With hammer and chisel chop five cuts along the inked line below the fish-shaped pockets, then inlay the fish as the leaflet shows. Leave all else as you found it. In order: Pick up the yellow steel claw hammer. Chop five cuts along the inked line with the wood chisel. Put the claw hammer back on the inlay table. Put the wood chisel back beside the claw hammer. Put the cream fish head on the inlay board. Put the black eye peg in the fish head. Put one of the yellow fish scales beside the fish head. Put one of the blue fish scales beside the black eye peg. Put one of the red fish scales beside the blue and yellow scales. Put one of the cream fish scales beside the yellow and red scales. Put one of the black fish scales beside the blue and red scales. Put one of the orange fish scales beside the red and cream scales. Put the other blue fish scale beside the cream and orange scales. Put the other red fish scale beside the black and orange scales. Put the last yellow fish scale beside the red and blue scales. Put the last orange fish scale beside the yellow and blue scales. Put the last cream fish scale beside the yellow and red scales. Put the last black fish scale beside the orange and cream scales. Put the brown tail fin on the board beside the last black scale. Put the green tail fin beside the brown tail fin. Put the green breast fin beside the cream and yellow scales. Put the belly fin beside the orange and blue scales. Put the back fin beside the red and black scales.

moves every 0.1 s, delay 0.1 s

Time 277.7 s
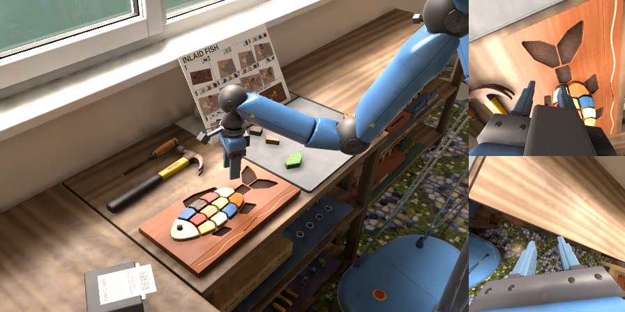C537 R666675638480587544516458589042e701675556 L501707511499600500530500405046e578667496

L518500554500514500500
L518500554501515500500
L518500554501515499500
L517500555501514500500
L517500555501514500500
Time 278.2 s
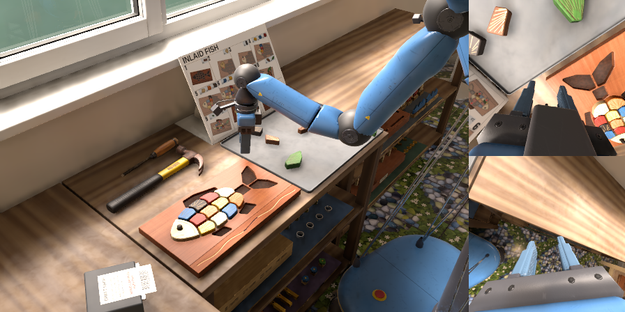C537 R666675638480587544516458589042e701675556 L511707541500600499502499400046e581667506

L517500554500514500500
L518501554500514500500
L517504552501514500500
L513512541501511500500
L509519528501508499500
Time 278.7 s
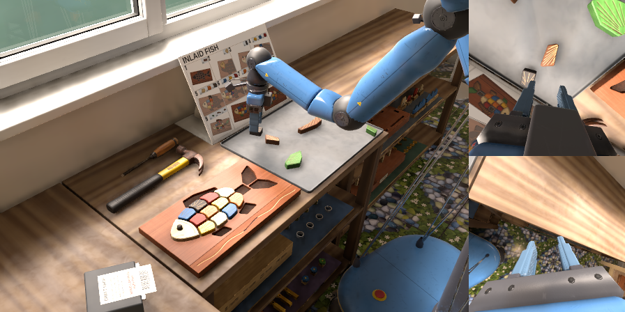C537 R666675638480587544516458589042e701675556 L520708571499600499475499403046e580663520

L505514514
hold
hold
hold
L499505500500500501500
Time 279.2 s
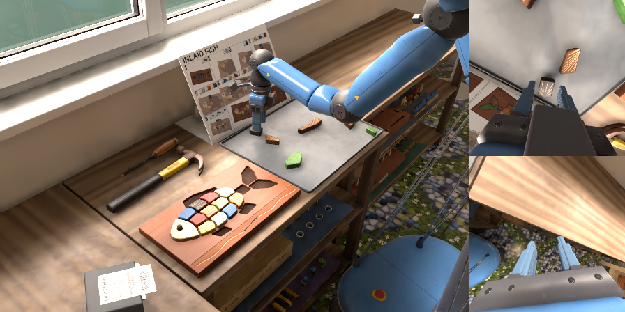C537 R665675638480587544516458589042e701675556 L523713579500600500468500405046e580661523

L498511501500501501500
L499512500
L499509500
L500505499
hold
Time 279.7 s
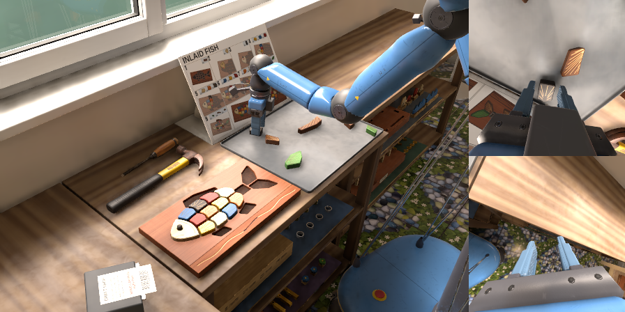C537 R665675638480587544516458589042e701675556 L522718579500600500468500405046e580661523

L500500500
hold
L500500500500500500494
hold
hold
L500499500500500500494
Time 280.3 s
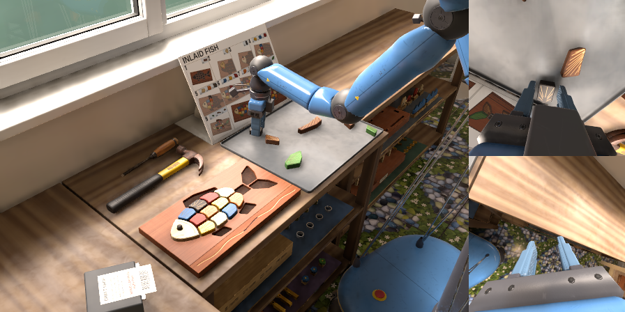C537 R665675638480587544516458589042e701675556 L522719579499600500468500405040e580661523

hold
L500500500500500500494
hold
L500500500500500500494
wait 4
L500488500
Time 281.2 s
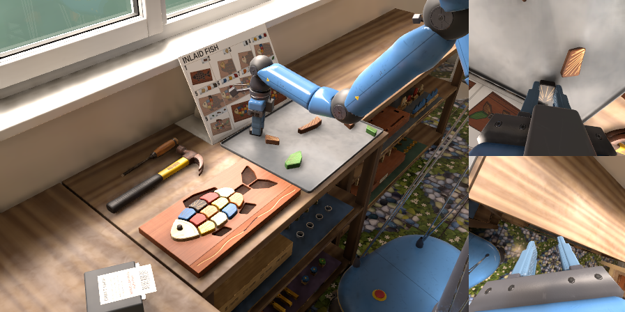C537 R666675638480587544516458589042e701675556 L522718579499600500468500405030e580661523

L500476498500499500500
L498473488500495500500
L496477474500489500500
L493485459500482500500
L491494447499477499500
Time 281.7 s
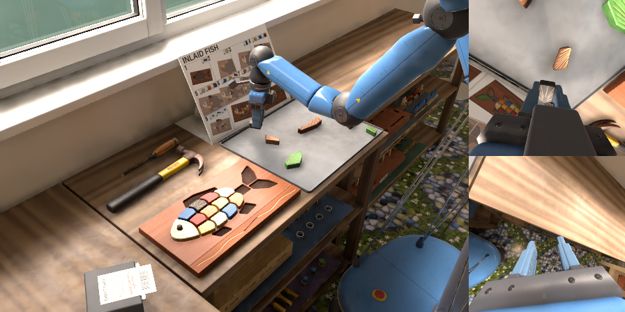C537 R666675638480587544516458589042e701675556 L521708573499600501476500403030e581663520

L490499442499475499500
L490500442499475500500
L490500442500475500500
L490500443500475500500
L490500442499474500500
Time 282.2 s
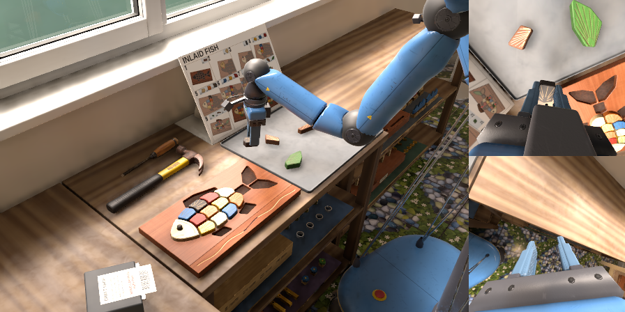C537 R665675638480587544516458589042e701675556 L516706542499600501522501402030e585668506

L489500442499474500500
L490502442499475500500
L490504444499476500500
L492510454499480500500
L494515467500485500500
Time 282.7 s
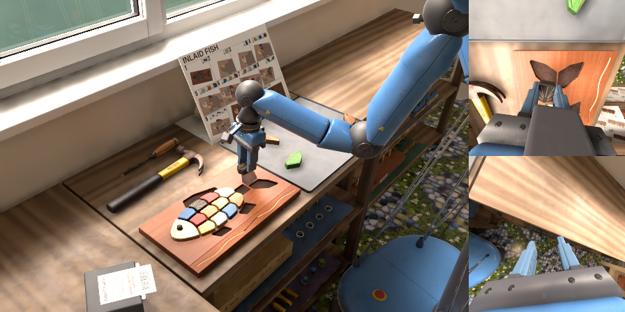C537 R665675638480587544516458589042e701675556 L511707511500600500565500424030e587670495

L497511482500492500500
hold
hold
hold
hold
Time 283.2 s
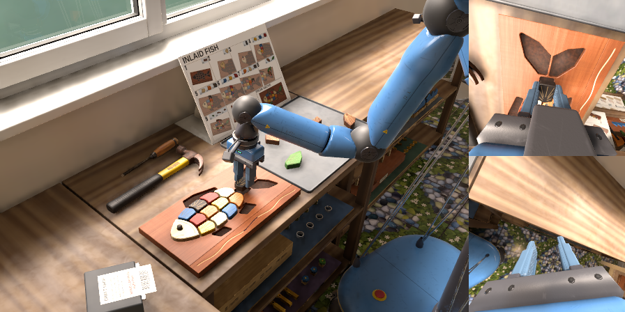C537 R666675638480587544516458589042e701675556 L510711501500600500575500434030e587671493

hold
L499504500
L499508500499500500500
L500509500
L500508500500500501500
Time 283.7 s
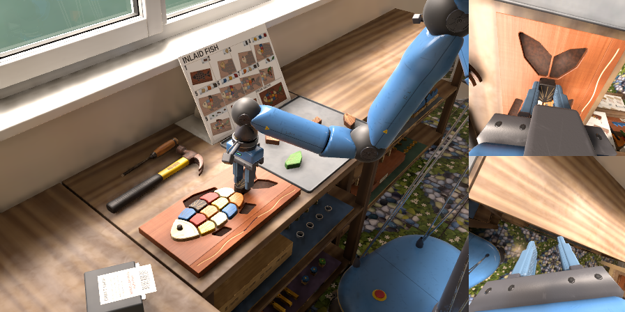C537 R666675638480587544516458589042e701675556 L509714502500600499575499434030e587671493

L500507500
L500506500
L500506500
hold
hold
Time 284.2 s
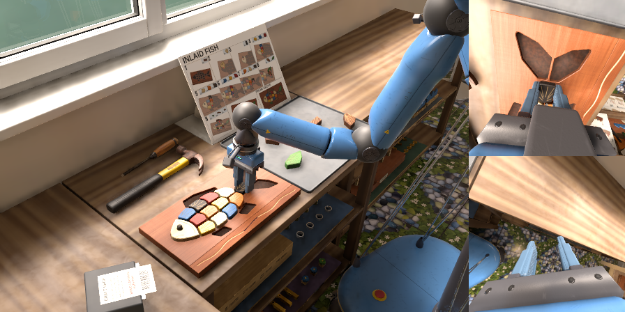C537 R666675638480587544516458589042e701675556 L510716502499600499575500434030e588671493

L499501500500500500524
hold
hold
hold
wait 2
L501498500
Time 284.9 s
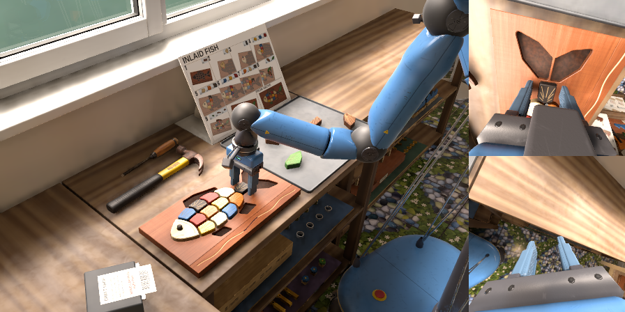C537 R665675638480587544516458589042e701675556 L509717502500600499575500434054e588671493

L501492500
L501486501
L508481509500498500500
L519478519500496500500
L531484530500494501500
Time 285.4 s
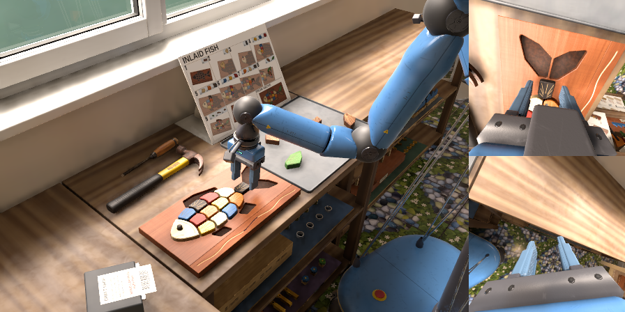C537 R665675638480587544516458589042e701675556 L511711503499600499576500435054e588671493

L539493539501493501500
L543498543501492501500
L544500544501492501500
L544500544502492501500
L544500544502492500500
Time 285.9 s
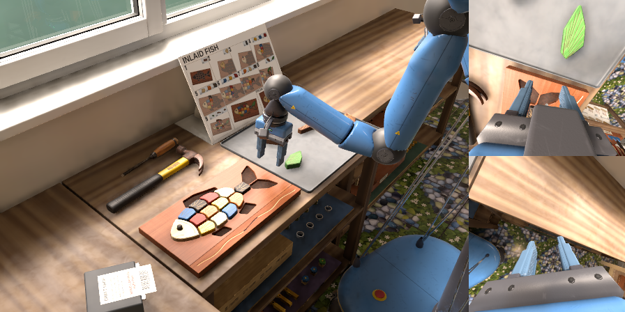C537 R666675638480587544516458589042e701675556 L531707524496600500584503445054e603674495

L544501544502492499500
L544501544502492499500
L544501544502492499500
L544500544502492498500
L544500544502492498500
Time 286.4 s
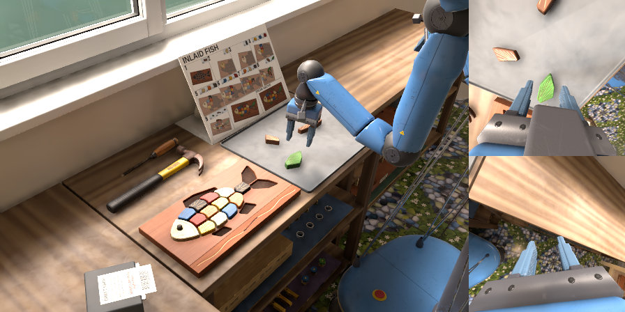C537 R666675638480587544516458589042e701675556 L555707549496600502591505459054e610675494

L544501544501492498500
L545501544501492498500
L545500544500492498500
L544500544499492497500
L544500544499492497500
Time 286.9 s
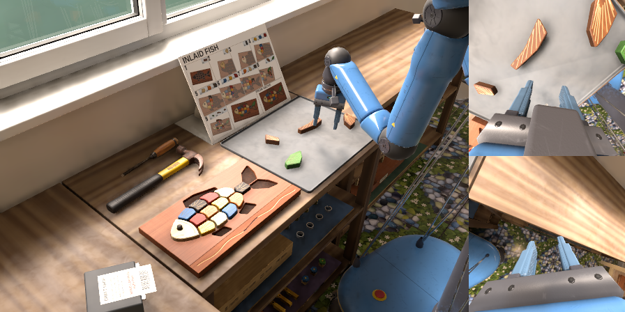C537 R666675638480587544516458589042e701675556 L579707573497600502596503474054e610674502

L544502544499492498500
L543505542499492499500
L535513534500493499500
L524519524501495499500
L513514513
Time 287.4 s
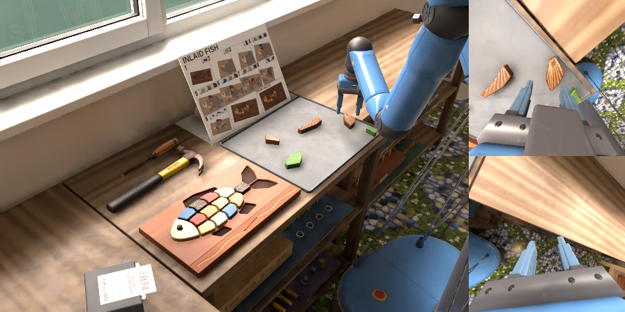C537 R666675638480587544516458589042e701675556 L601710595500600499599500488054e611670519

hold
hold
L500500500500500500500
L500500500
L500501500
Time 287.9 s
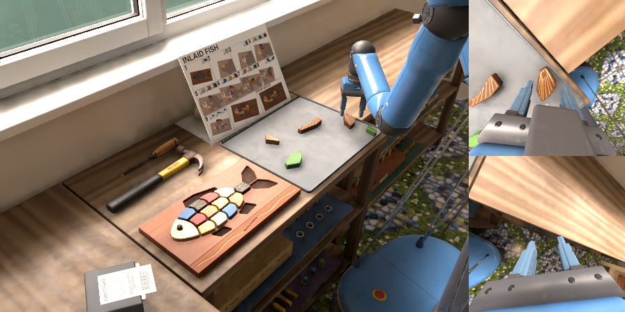C537 R665675638480587544516458589042e701675556 L604713598500600500600500490054e612670520

L500506500
L499512499
L499512499
L500509500
L500505500
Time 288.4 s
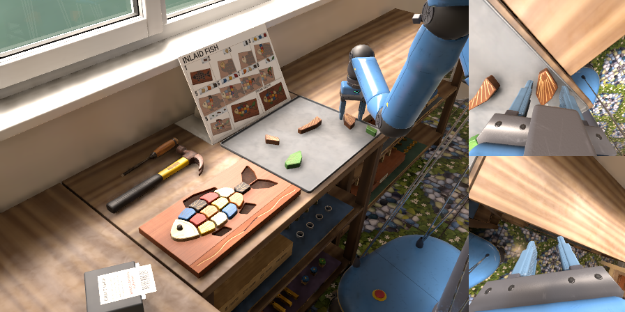C537 R666675638480587544516458589042e701675556 L604717598500600500600500490054e612670520

hold
L500500500
hold
L500500500500500500494
hold
hold
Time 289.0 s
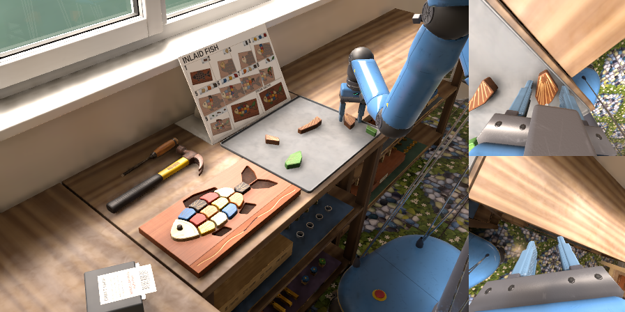C537 R666675638480587544516458589042e701675556 L604719598500600500600500490053e612670520

L500499500500500500494
hold
L500500500500500500494
hold
hold
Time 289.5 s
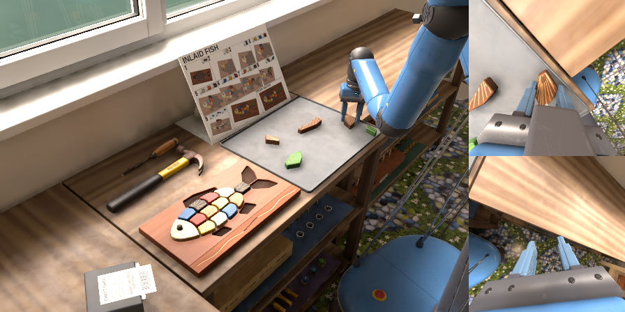C537 R666675638480587544516458589042e701675556 L604719598500600500600500490040e612670520

hold
L500500500500500500494
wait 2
L500488500
L499476498500499500500
L492473490500494500500
L482477480500489500500
L470485469501483500500
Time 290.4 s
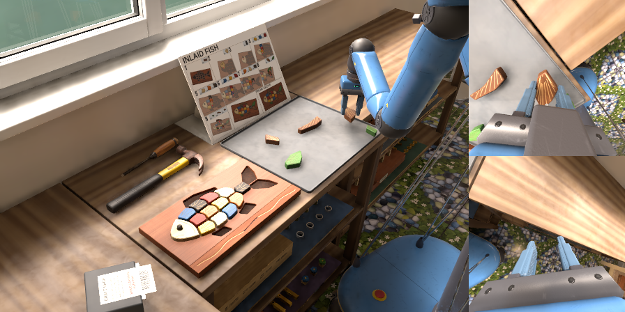C537 R666675638480587544516458589042e701675556 L602709595500600500600500496040e612670519

L462493459502477500500
L458498455502475501500
L458500455502475501500
L458500455501474501500
L458500455500474501500
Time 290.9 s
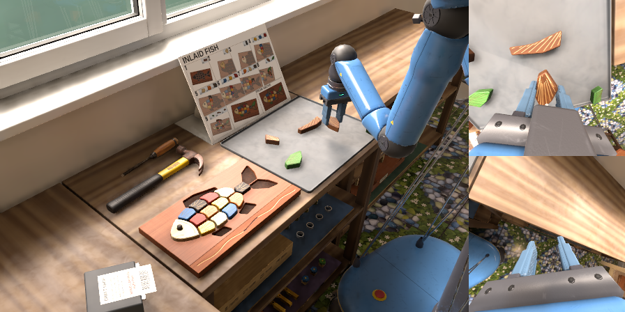C537 R665675638480587544516458589042e701675556 L581706573499600504592499539040e610674502

L458501455500475500500
L458501454500475500500
L458500454499474501500
L458500455499474501500
L458501455499475501500
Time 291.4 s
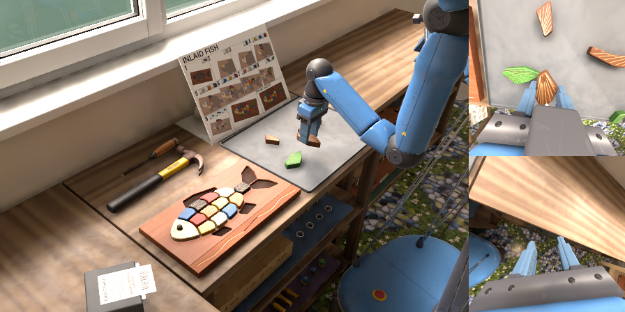C537 R666675638480587544516458589042e701675556 L558706548497600504563499578040e612675492

L457501454499474500500
L457500454499474500500
L458500454499475500500
L458502454499475500500
L459504455499475499500
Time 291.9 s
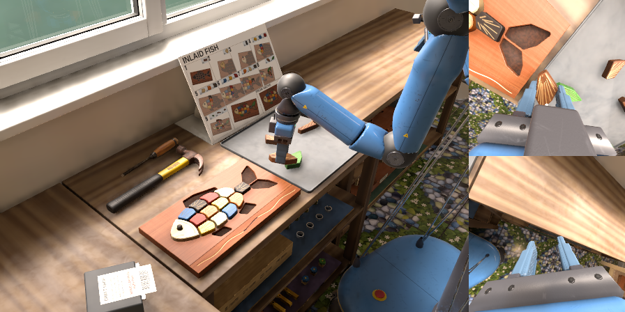C537 R666675638480587544516458589042e701675556 L535706522497600502519498598040e608675492

L467511463498479497500
L476516473498485497500
L487511486499492499500
L495504495
hold
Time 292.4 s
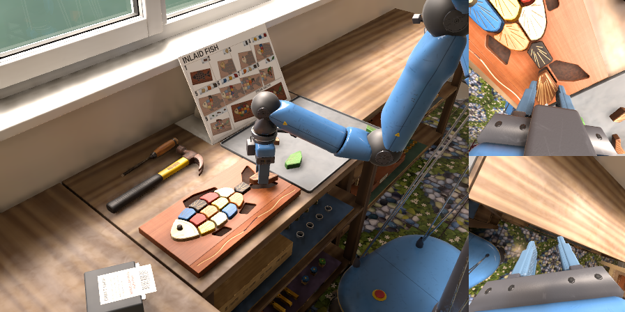C537 R665675638480587544516458589042e701675556 L522712507500600500491500600040e598674493

hold
L500504501
L500508502
L501509501500501499500
L501507500
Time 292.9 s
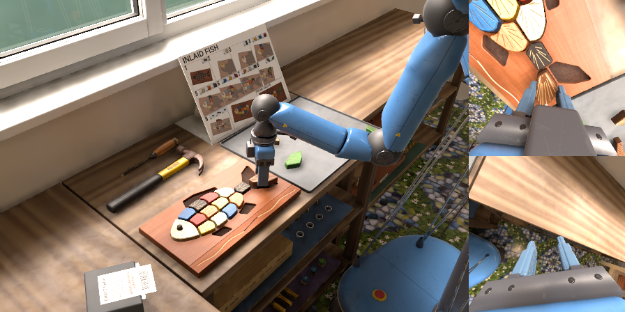C537 R665675638480587544516458589042e701675556 L522714508500600500491500600040e598674493

L500506500
L500506500
hold
hold
L500500501500500500515
hold
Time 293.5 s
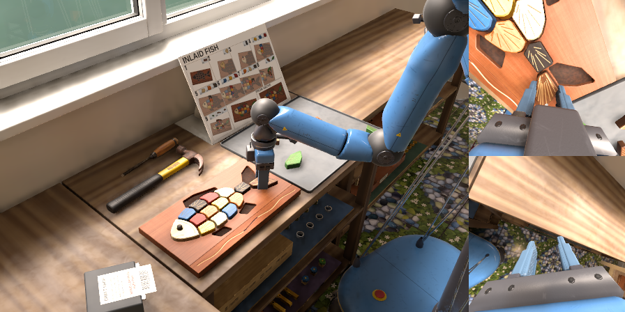C537 R666675638480587544516458589042e701675556 L522717508501600500491500600040e599674492

hold
hold
hold
hold
L500499499
L500493499
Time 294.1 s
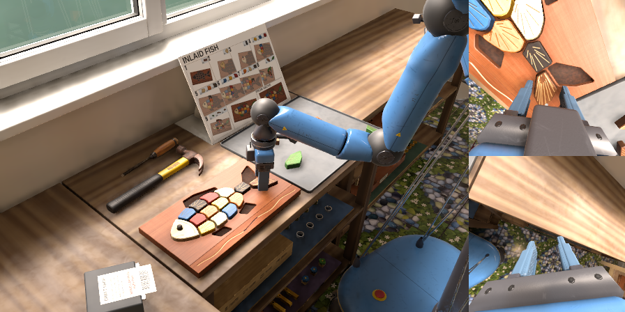C537 R666675638480587544516458589042e701675556 L522717508501600500492500600055e599674493

L500487501500501500500
L504485505500509500500
L509486509500519500500
L513490513500526500500
L514494515500530500500
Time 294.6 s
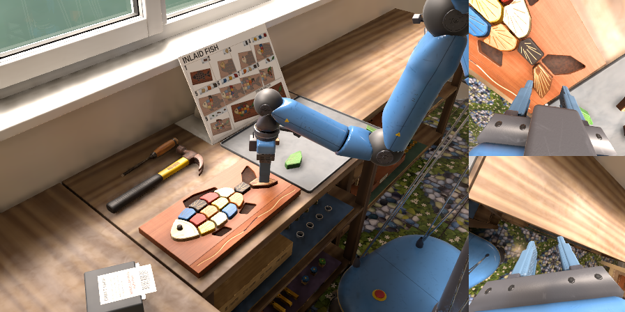C537 R665675638480587544516458589042e701675556 L525710511500600500511500599055e599674493

L515497515500532501500
L515498516500532501500
L514499516500531500500
L514500515500531500500
L515500515501532500500
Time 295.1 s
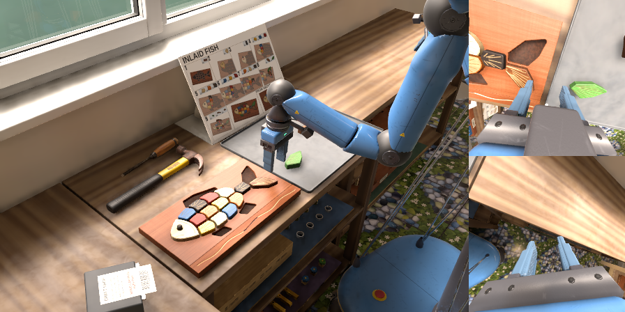C537 R666675638480587544516458589042e701675556 L533709519499600500566501575055e604674493

L515499516501532500500
L515500516500532500500
L515501516500531500500
L514501516500531500500
L514501515500531500500
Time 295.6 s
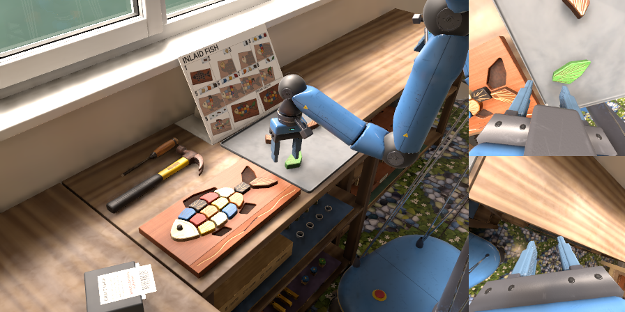C537 R666675638480587544516458589042e701675556 L541709528499600500597501523055e609675493

L515502515499532499500
L515504515499531499500
L513508514500527499500
L511511511500522499500
L506508506500513500500
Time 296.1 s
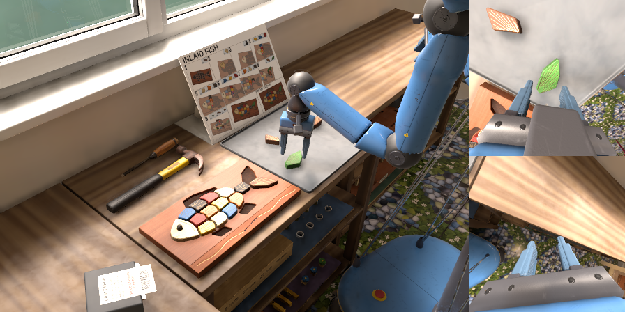C537 R666675638480587544516458589042e701675556 L549712537500600499595500467055e611675492

hold
L500500500
L500500500501500500500
hold
hold
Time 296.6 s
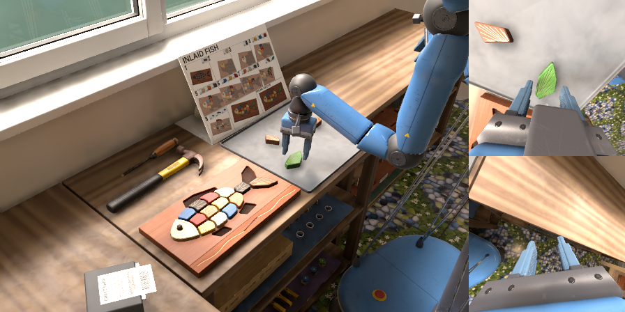C537 R666675638480587544516458589042e701675556 L549713537500600500592500460055e612675492

L500505500500501500500
L500511501
L501512501
L500509500
hold
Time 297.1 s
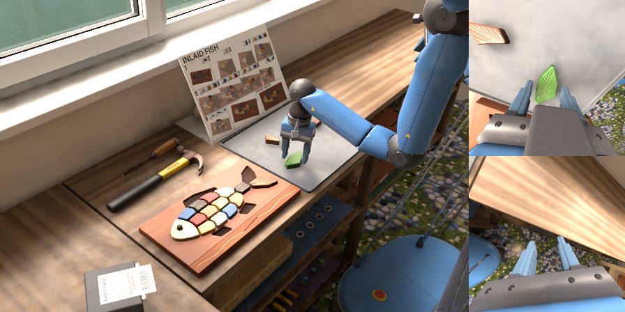C537 R666675638480587544516458589042e701675556 L550718538500600500591500459055e612675491

L500501500
hold
hold
L500499500500500500494
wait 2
L500500500
L500500500500500500494
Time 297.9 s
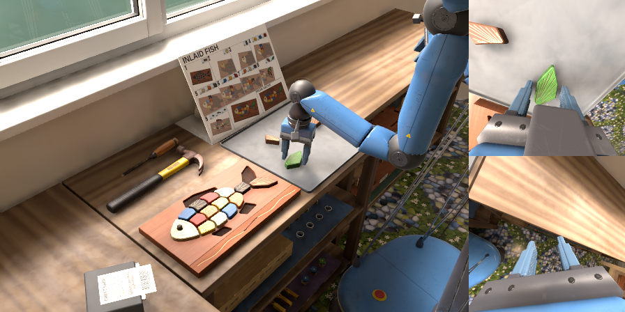C537 R666675638480587544516458589042e701675556 L550718538500600500591500459050e613675491

hold
L500500500500500500494
hold
hold
L500500500500500500494
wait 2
L500488500
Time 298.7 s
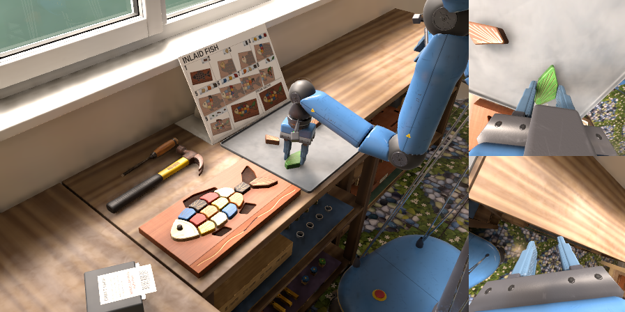C537 R666675638480587544516458589042e701675556 L549718538500600500591500459041e613675491

L498476499
L488473493501495502500
L475477486502489503500
L461485478501484502500
L451494472500479500500
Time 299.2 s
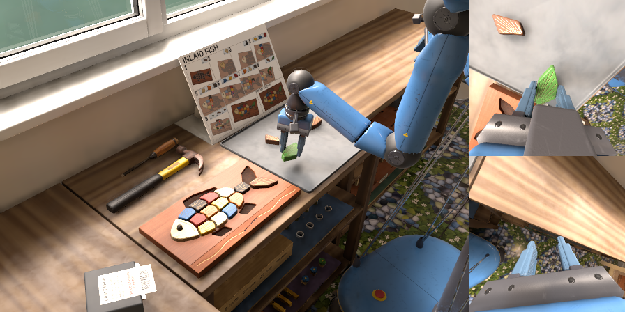C537 R666675638480587544516458589042e701675556 L544708535497600502594503467041e609675493

L447499470499477498500
L448503470498478497500
L457510475498481498500
L469515481499486500500
L484510490500493501500
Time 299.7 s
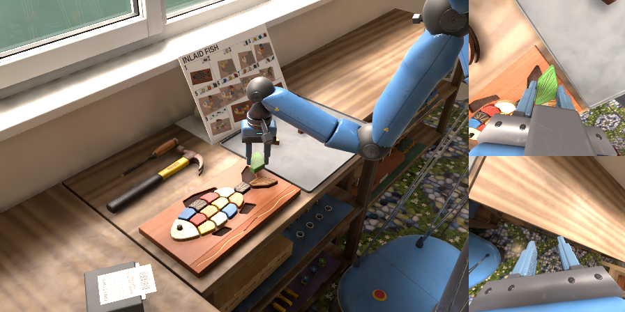C537 R665675638480587544516458589042e701675556 L518709519501600500600499506041e591672497

L495503497
hold
hold
hold
hold
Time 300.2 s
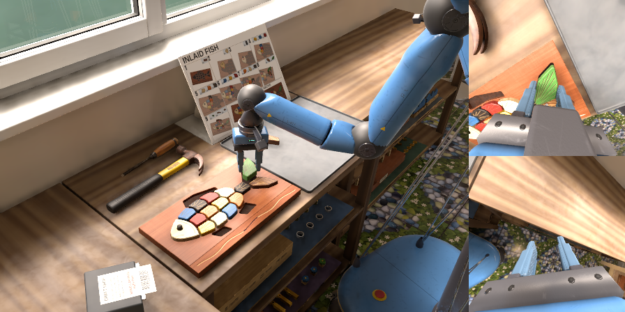C537 R666675638480587544516458589042e701675556 L513711516500600500599500512041e588671496

L500504500500499500500
L500509500
L500509500
L500508500
L500507500
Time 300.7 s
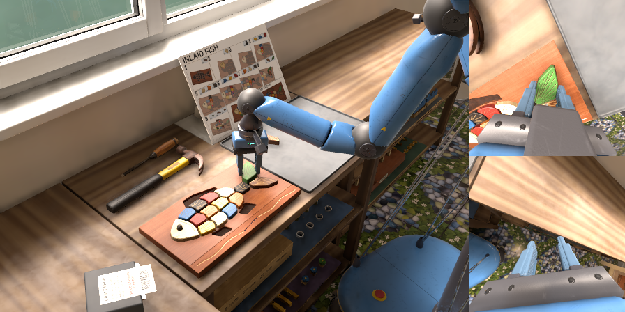C537 R666675638480587544516458589042e701675556 L513715517500600500599500513041e589671496

L500506500
hold
hold
hold
L500502500
L501501500500500500500
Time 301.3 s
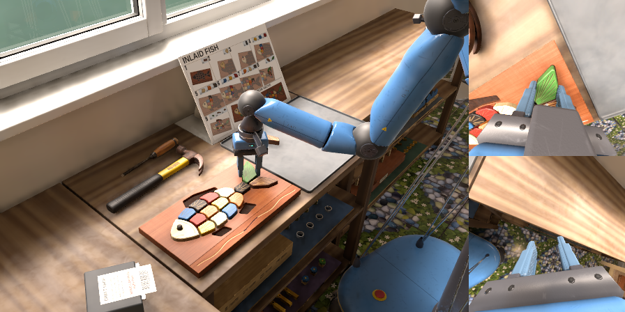C537 R666675638480587544516458589042e701675556 L513716516500600499599500513041e589671496

L501501500497500501500
L500503500495501501500
L500503500495501501500
L500503501495501501500
L500503501
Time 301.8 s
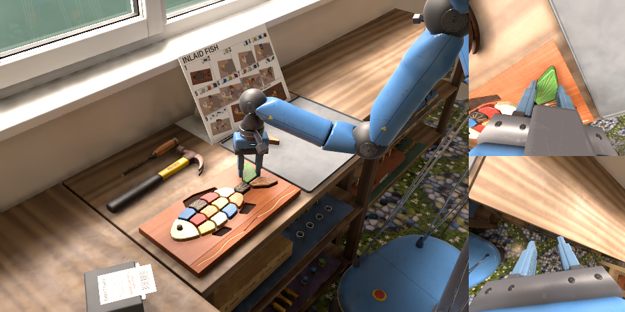C537 R666675638480587544516458589042e701675556 L513716516498600492599503512041e590671497

L500503501499500500500
hold
hold
L500502501501500500510
L500501501501500500506
hold
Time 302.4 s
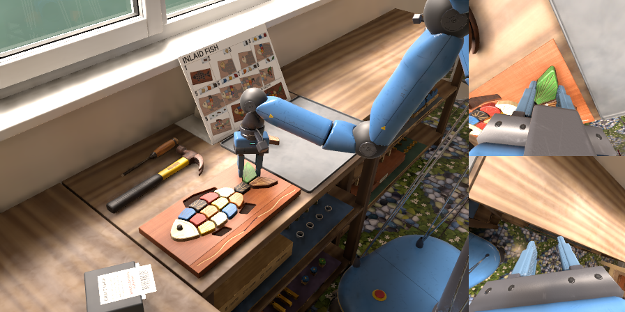C537 R666675638480587544516458589042e701675556 L513716516497599490599504512041e590671498

hold
L500500500
hold
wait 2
L500493500
L502486501
